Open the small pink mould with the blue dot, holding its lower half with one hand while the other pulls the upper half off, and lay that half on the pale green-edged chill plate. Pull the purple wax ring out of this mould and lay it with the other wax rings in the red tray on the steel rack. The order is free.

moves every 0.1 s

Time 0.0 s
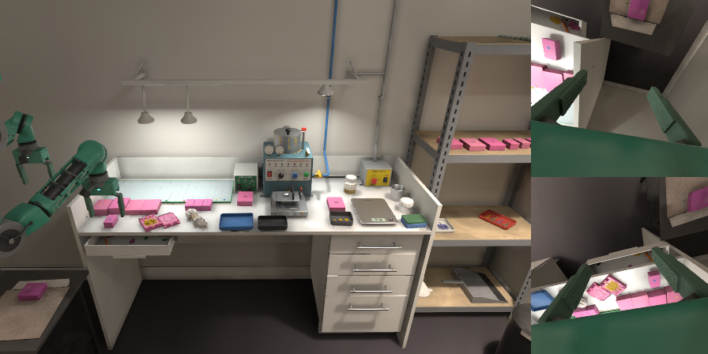C526 R351677529500600500400500499104e318639444 L268663569500600500400500499104e224624489

hold
B501497502
B502489507
B504477515
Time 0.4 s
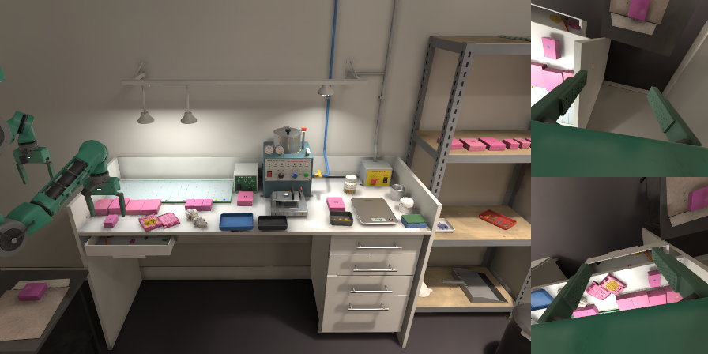C526 R352677531500600500400500498104e319639445 L268663570500600500400500498104e225624489

B506465523
B509455530
B511447535
B512440539
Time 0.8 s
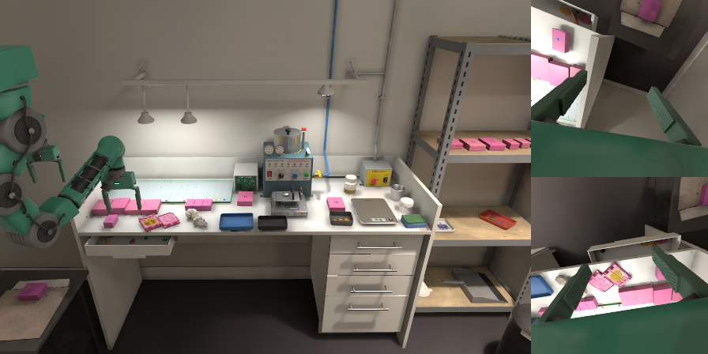C526 R364677543500600500401500489104e337639453 L277663574500600500401500489104e239624490

B513436542
B514435543
B514434544
B514436543
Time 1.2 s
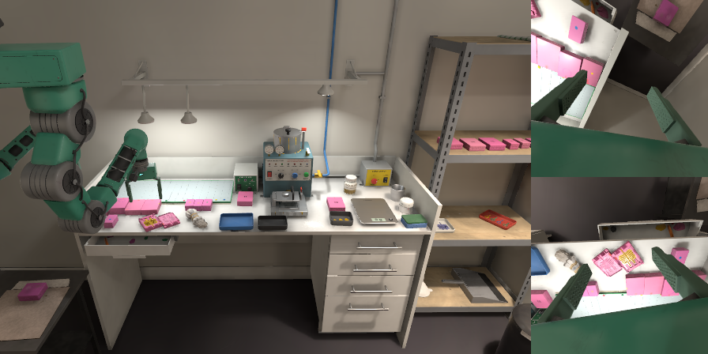C526 R379677562500600500403500476104e363639470 L289663582500600500403500476104e262624493

B513440540
B511446536
B509454531
B507464524
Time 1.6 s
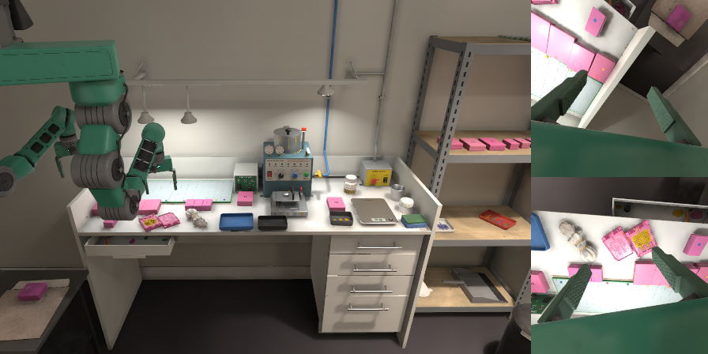C526 R389677579500600500406500467104e384639486 L298663589500600500406500467104e281624499

B505474517
B503485510
hold
hold
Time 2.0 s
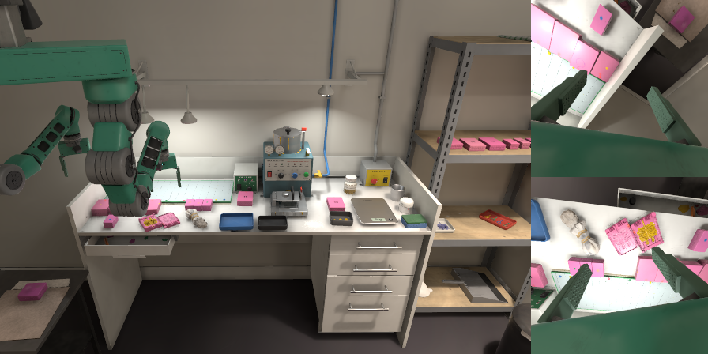C526 R391677583500600500407500464104e390639492 L300663591500600500407500464104e286624501

hold
hold
hold
hold
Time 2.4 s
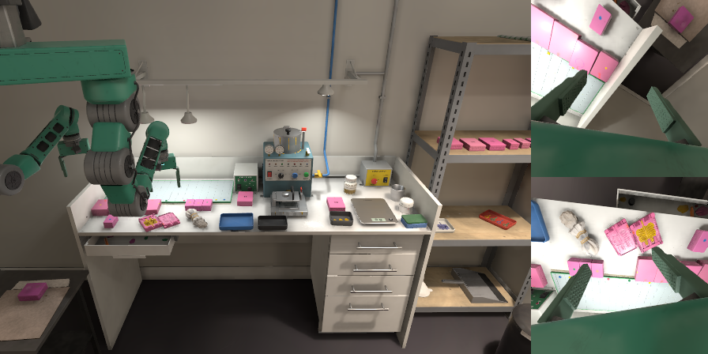C526 R391677583500600500407500464104e390639491 L299663591500600500407500464104e286624501

R496501500500498500500 L501503494501507503500
R491503499500495500476 L502508487503515506460
R486505498500491500500 L505513477505525509460
R482506498500489500500 L506516472507532511460
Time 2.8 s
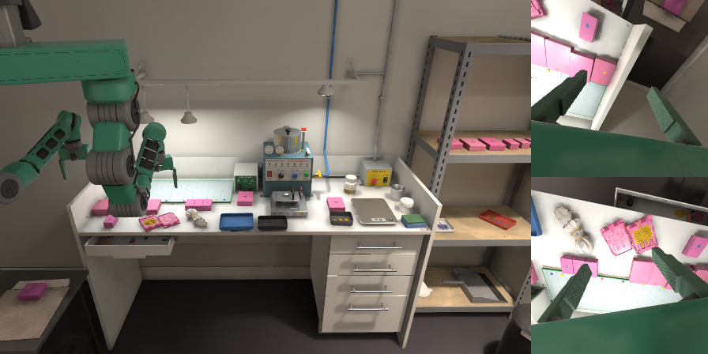C526 R387678582500600500410500456103e390639491 L301667585491599507401492490104e287628494

R478507498500487500500 L507518469507536513500
R474508498500485500500 L507518469507537513500
R472509498500483500500 L508517470507537513500
R471509498500483501500 L508518470507537514500
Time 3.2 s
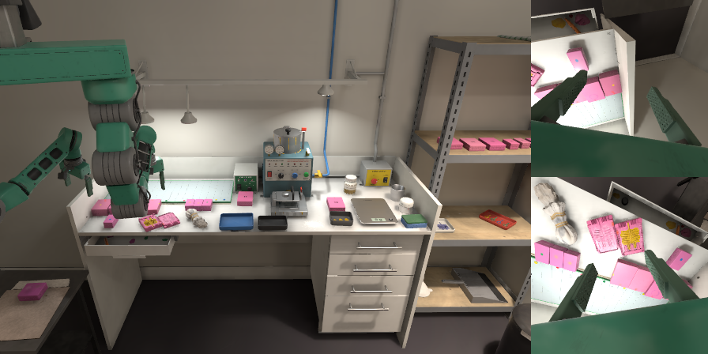C526 R376682581501600500422500437080e391640491 L304674572481595525413472540101e285636473

R471509498500483501500 L509518472507537515500
R471509499500483500500 L509518474506536516460
R472509499501483500500 L509518477506535517466
R472509498501483501500 L510518479506534519500
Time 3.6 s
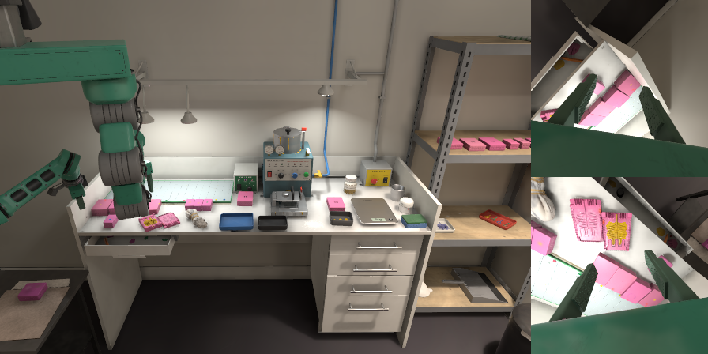C526 R364686581500600500440500420080e392640492 L308682561477586545453450573067e278639453

R471509497500483501500 L510519481506534520500
R471509498500483500500 L510519484506533522500
R471509499500483500500 L510519488506532523500
R472509499500483500500 L511518491506531524500
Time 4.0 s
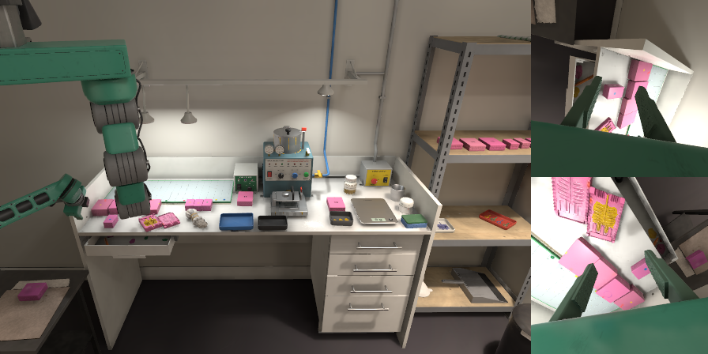C526 R352690580500600500462500408080e392641495 L312689555476574563509437577056e269639442

R472509498500483500500 L511518494507529526500
R471510498500483501500 L511519496508528527500
R472512498500484501500 L511519499508527529500
R473513499500486501500 L511519502509526530500
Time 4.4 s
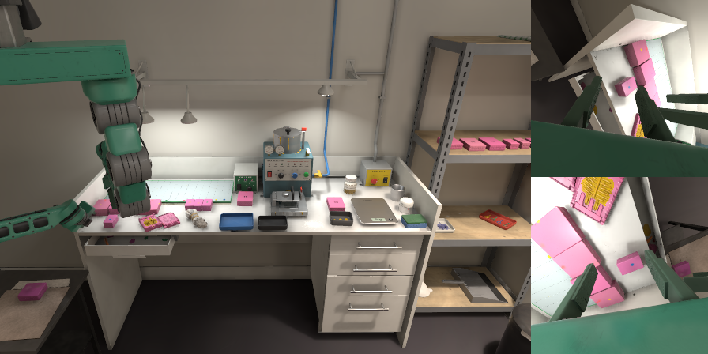C526 R340694579500600500485500401080e390642499 L317697554478556580562445556056e263639441

R474514499500488500500 L512518505509525530500
R476516499500490500500 L512519505509524530500
R478519499500492501500 L513519507509524530500
R481519499500495501500 L513521510509524529500
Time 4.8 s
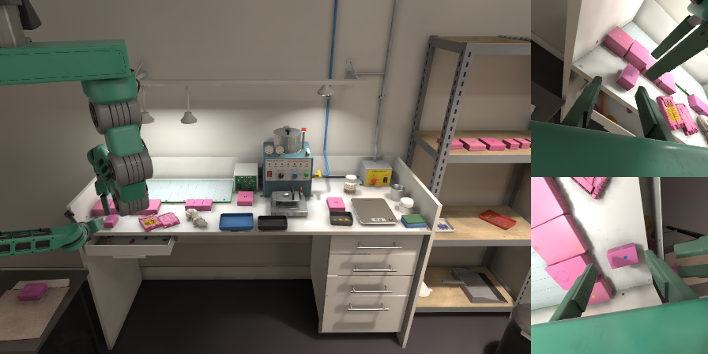C526 R330702578500600499498499400080e387643503 L322705557488537592594475522056e263642443

R485518499500497500500 L513523520508522526500
R489515500 L510525529507518522500
R493512501 L506519530504510512500
R495509501 L502513525501504504500
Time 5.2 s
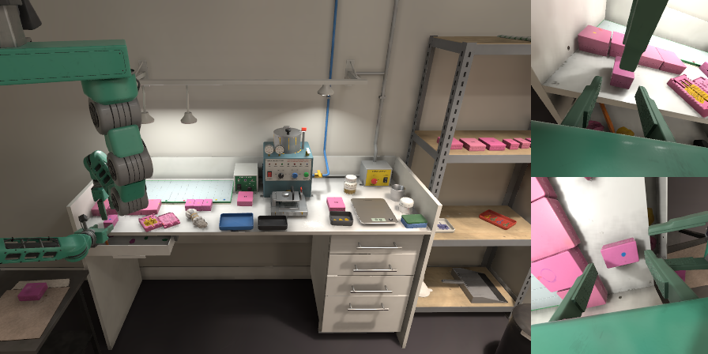C526 R326707578500600500500500400080e385644505 L326714567500528596600500500056e271645447

L500505514
R499501499
hold
hold
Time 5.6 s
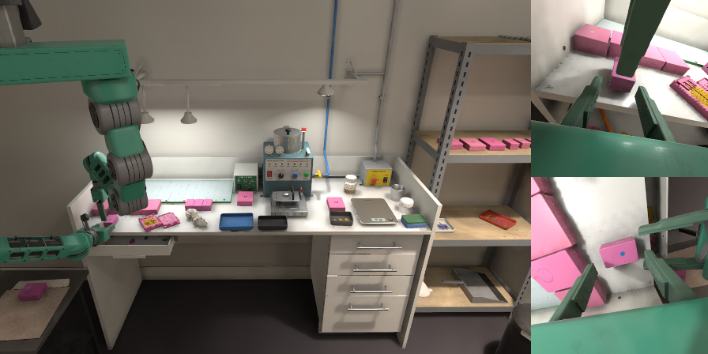C526 R325708578500600500500500400080e385644505 L326715569500528596600500500056e273646449

R502506500500499500500 L501500508500499500500
R503512499 L503501516500498500500
R504516499500499500500 L503503522
R502514500501499500470 L501505522
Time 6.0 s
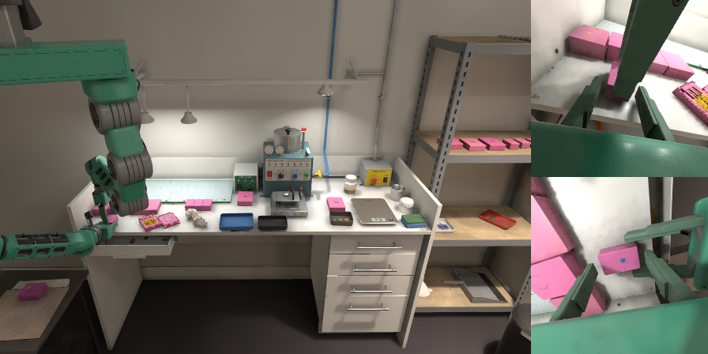C526 R327713578500600500502500400080e385644504 L327716576498528596600500502056e277646453

R499512500 L499505518
R499509499 L500504513
R500505500
R500502500 L500501502
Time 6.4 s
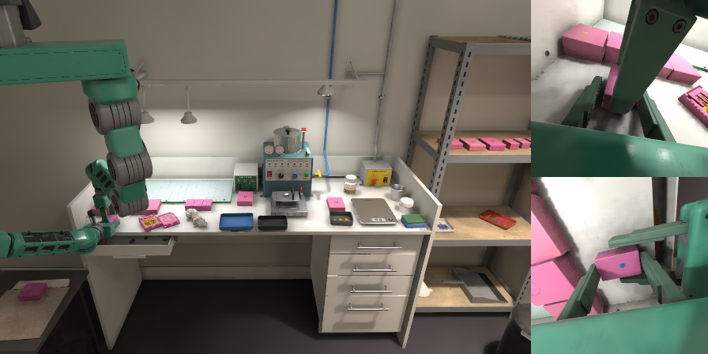C526 R326716578500600500502500400064e385645504 L327717581498528596600500502055e280647457

hold
hold
hold
hold
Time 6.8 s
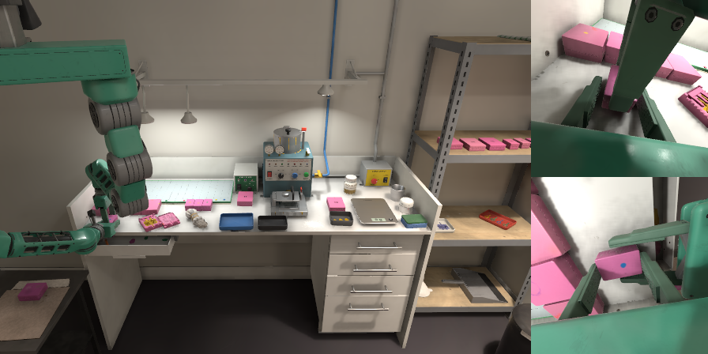C526 R326716578500600500502500400063e385645504 L327717581498528596600500502056e280647457

R500498501493500500500
R500496502486500500500
R500495503482500500500
R500495503481500500500
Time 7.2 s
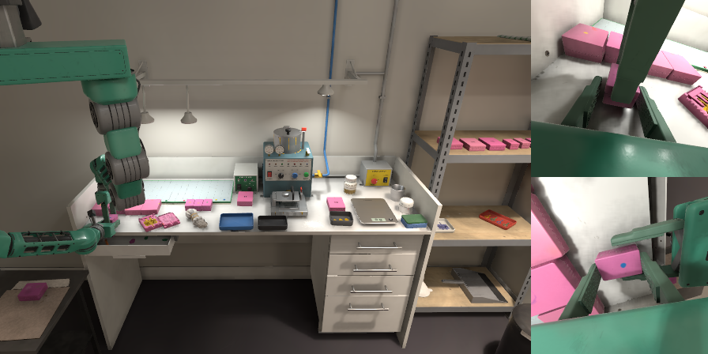C526 R326715578500598481502481402063e381643511 L327717581498528596600500502056e280647457

R500496503484500500500
R500497502489500500500
R500498501494500500500
hold
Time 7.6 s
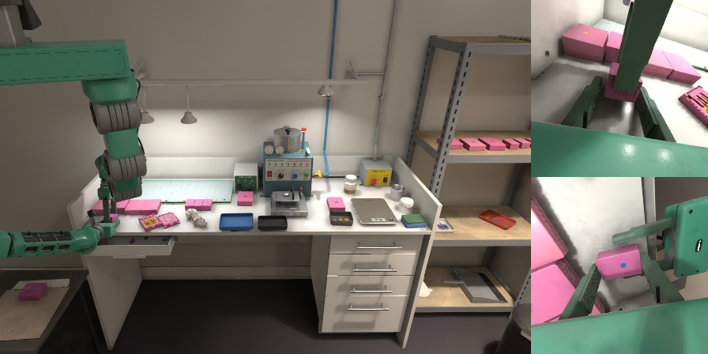C526 R326714579500594467502467406063e376640521 L327717581498528596600500502056e280647457

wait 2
L499501500500500500490
L499501500500500500490
L499501500500500500490
hold
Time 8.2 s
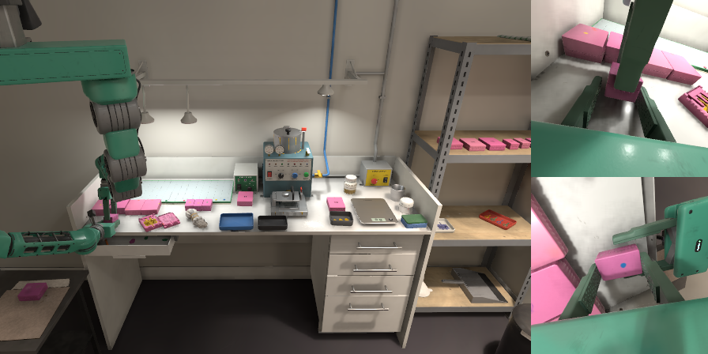C526 R326714579500594467502467406063e376640521 L326717581498528596600500502055e280647457

hold
L500500500500500500471
L501500500
hold
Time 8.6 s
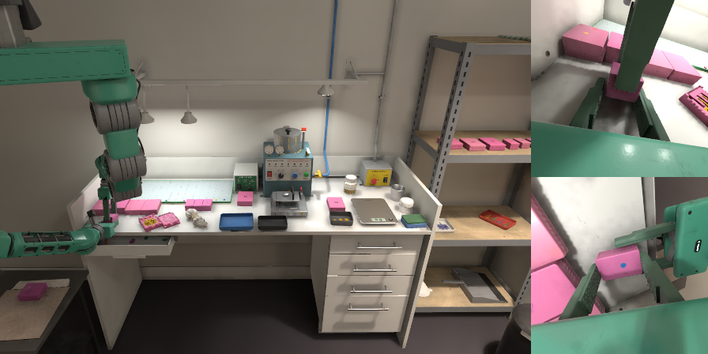C526 R326714579500594467502467406063e376640521 L326717581499528596600500502045e280647457

hold
R500500500
hold
hold
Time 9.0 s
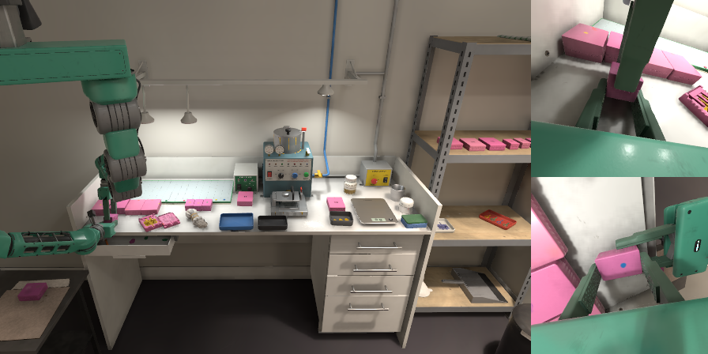C526 R326714579500594467502467406063e376640521 L326717581499528596600500501037e280647457

hold
hold
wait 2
R500495502
R500490504
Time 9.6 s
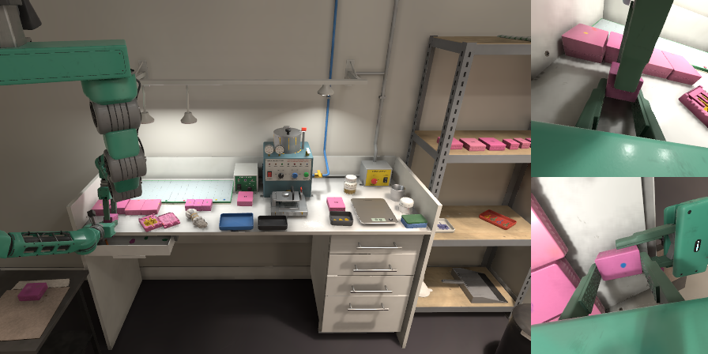C526 R326713579500594467502467406063e376640521 L327717581499528596600500501038e280647457

R500485506
R500483507
R503478512501497500500
R507474520502492501500
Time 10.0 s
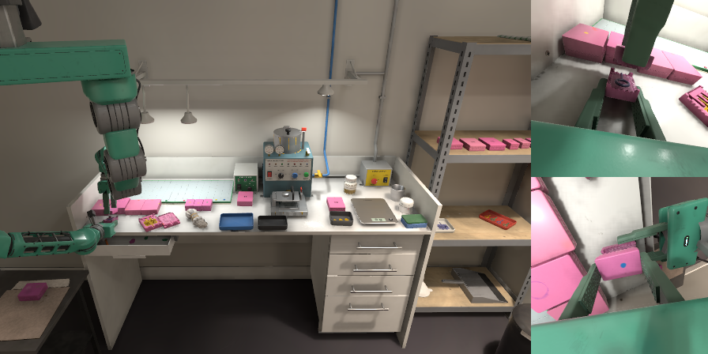C526 R327706583501595468503468405063e375639522 L326717581499528596600500502039e280647457

R515480531503485503500
R523492539505478504500
R527499542506475504500
R527501542507474504500
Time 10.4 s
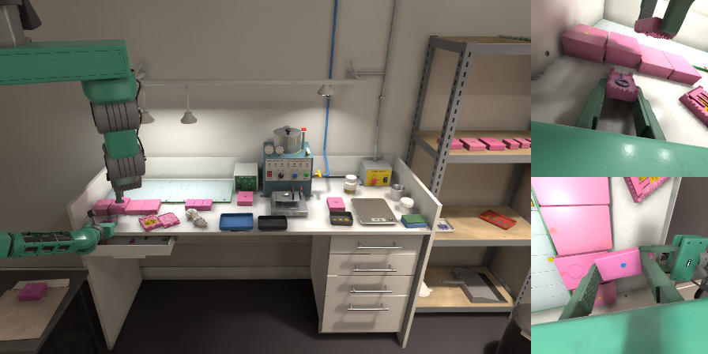C526 R335701597504597474531474409063e375635529 L326717581499528596600500502039e280647457

R526501542507474504500
R525501542507474504500
R525500542507474504500
R525500542507474505500
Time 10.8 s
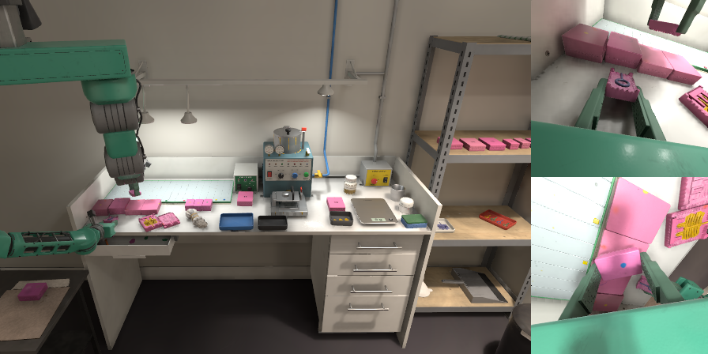C526 R345701615505599485564485425063e376632536 L326717581498528596600500502039e280647457

R526500542507474505500
R525502541507474504500
R524508541507474504500
R521516537506477504500
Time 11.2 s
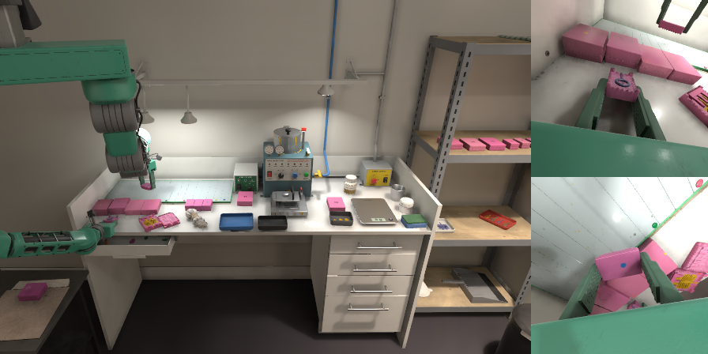C526 R356703632503600496588496453063e378629544 L326717581498528596600500502039e280647457

R514528525504484503500
R507536513503492502500
R502534503
R500523500
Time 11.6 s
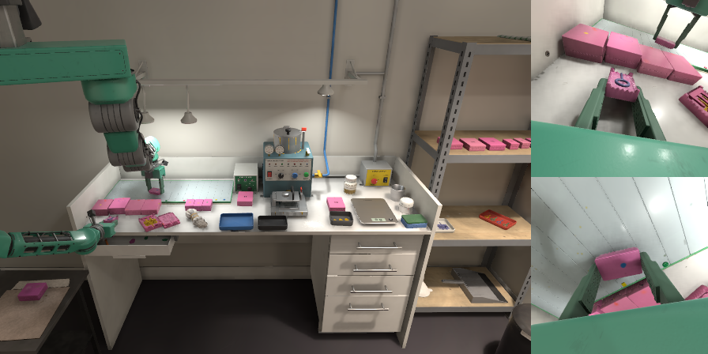C526 R360715639500600499595500468063e379627550 L326717581498528596600500502039e280647457

R499510500
R499504500500500500500
R499502499
hold
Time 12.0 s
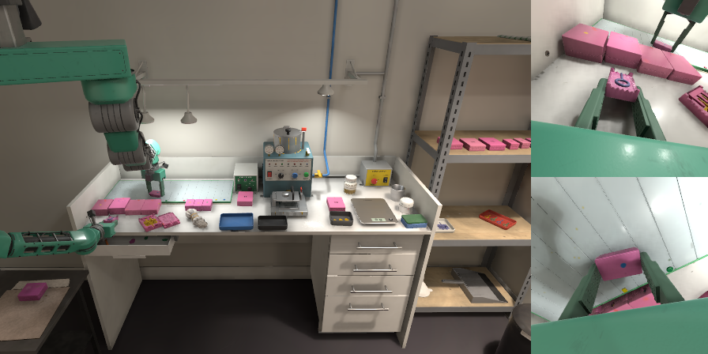C526 R360718640500600500595500467063e379626551 L326717581499528596600500502039e280647457

R500500500
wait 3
R500500500500500500510
hold
hold
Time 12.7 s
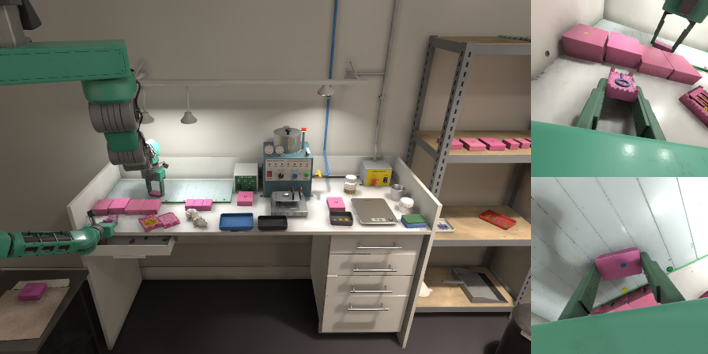C526 R360718640500600500595500467067e379626551 L326717581499528596600500502039e280647457

hold
hold
hold
R499490499500500500460
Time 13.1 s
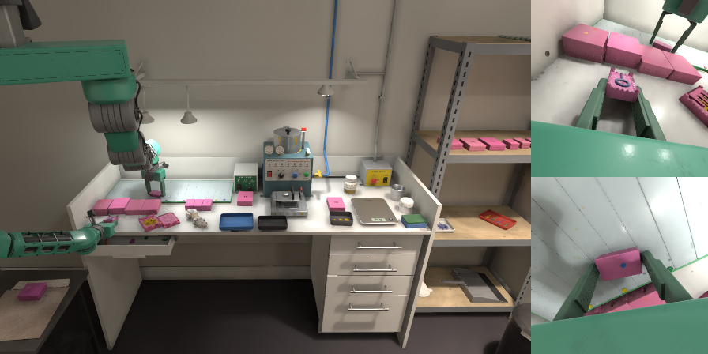C526 R360717640500600500595500467073e379626551 L326717581499528596600500502039e280647457

R497480497500499500460
R491474487498497500460
R484476473495495501500
R476485461492494501500
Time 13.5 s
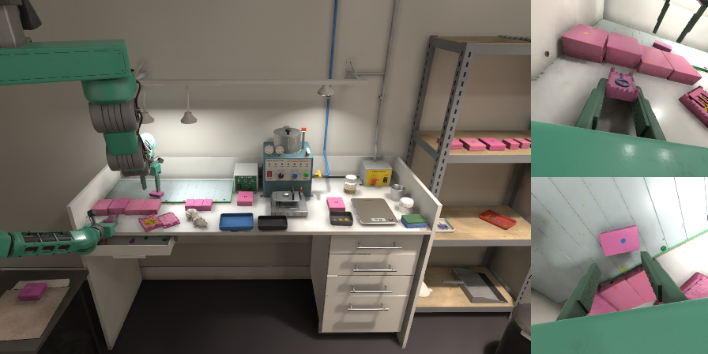C526 R356707632499600497596500472063e379629545 L326717581499528596600500502039e280647457

R471495454491492501460
R468500450491491501460
R468500450491491502461
R469500450490491502500
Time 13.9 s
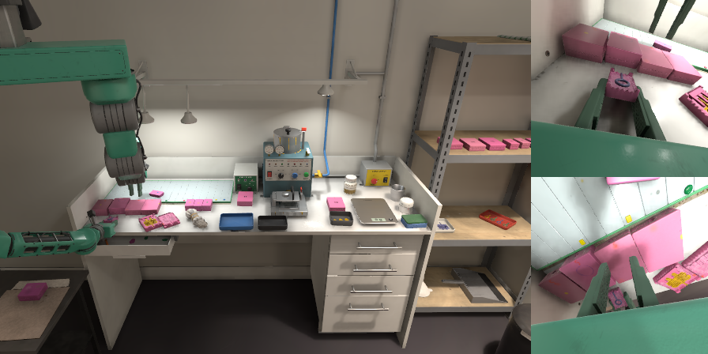C526 R343707612499599484599499484028e377633535 L326717581499528596600500502039e280647457

R470500452490491501500
R470500452491491501500
R470502451491491502500
R474509454492492502500
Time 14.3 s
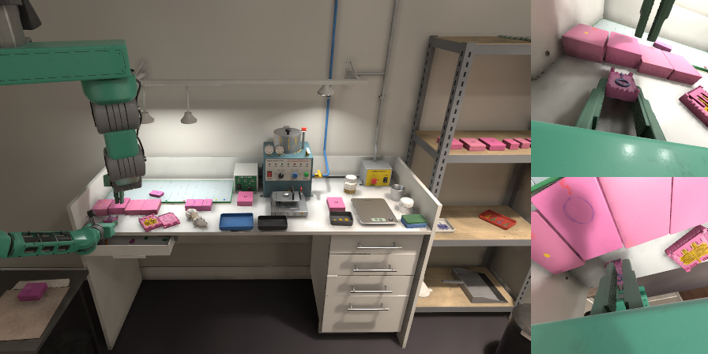C526 R330707592500596472600500497011e375635528 L326717581499528596600500502039e280647457

R479518460493494501500 L500500500
R488523472495497500500
R495524484
R500519492
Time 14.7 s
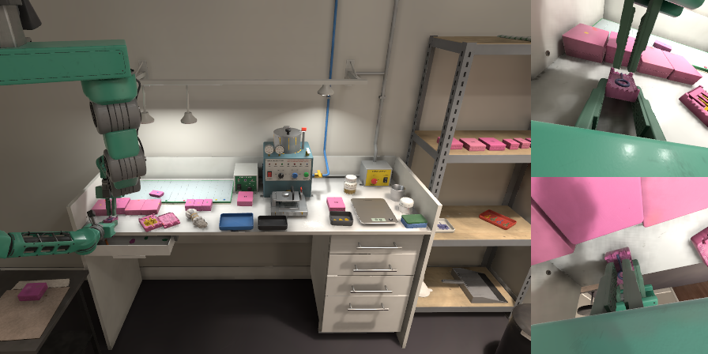C526 R326716582501594467600500502011e374637524 L326717581498528596600500502039e280647457

R501513495500500501500
R500507498
hold
hold
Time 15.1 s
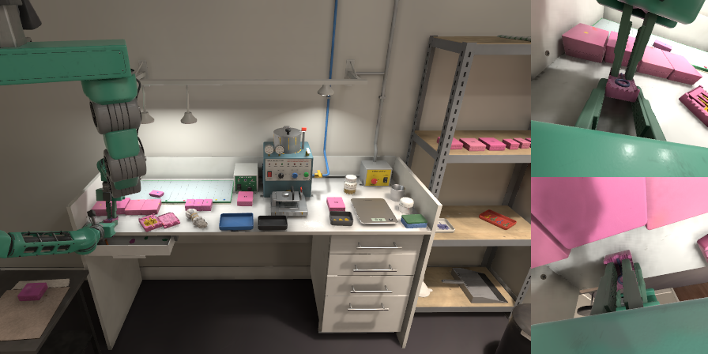C526 R326718581500594467600500502011e374638524 L326717581498528596600500502039e280647457

hold
R501502499500500500494
R501502499500500500494
R501502499501500500494
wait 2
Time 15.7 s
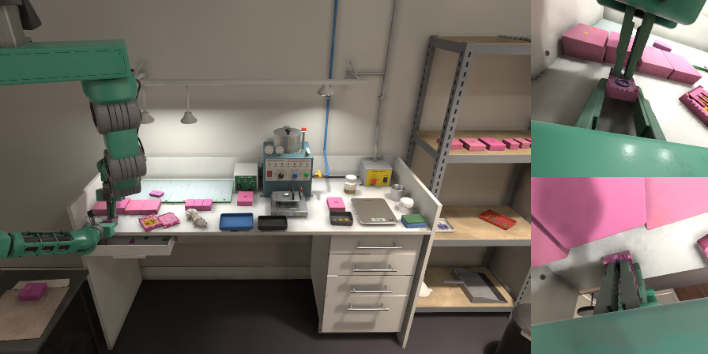C526 R326718581500595467600500502004e375638523 L326717581499528596600500502039e280647457

R500502499500500500493
hold
hold
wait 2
R500498501
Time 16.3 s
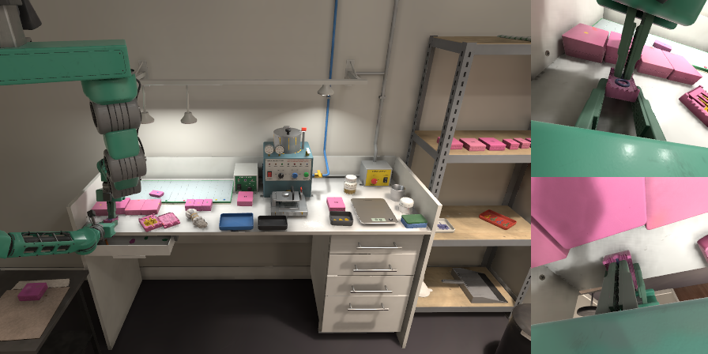C526 R326718581500595467600500502003e375638523 L326717581498528596600500502039e280647457

R500494502
R500487505
R501480506500499500500 L500500500500500500519
R505469506501496500500
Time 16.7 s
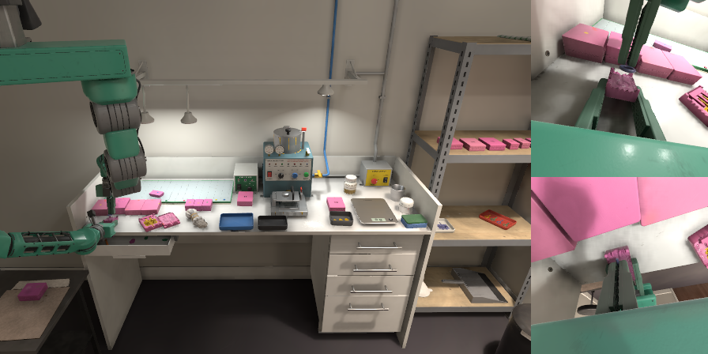C526 R327712583500595468600501503003e375637523 L326717581499528596600500502039e280647457

R512462502503491501500 L500499500
R521462492505485502500
R529467482507479503500
R534471476508476504500
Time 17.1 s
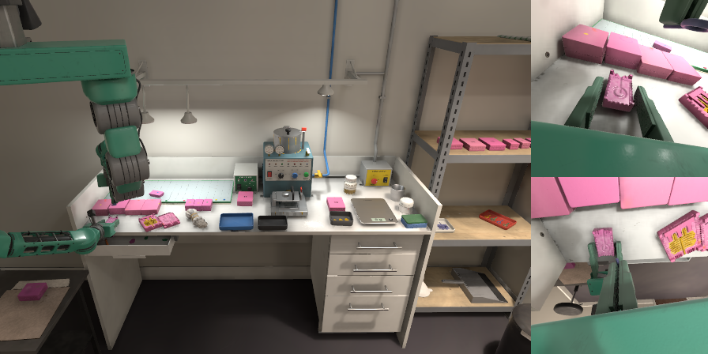C526 R336697579503597477596503526003e381636514 L326717581499528596600500501056e280647457

R535472474508474504500 L500500497
R535473475508474504500 L500497491
R534473475509474504500 L499494482
R533474474509475503500 L498492471
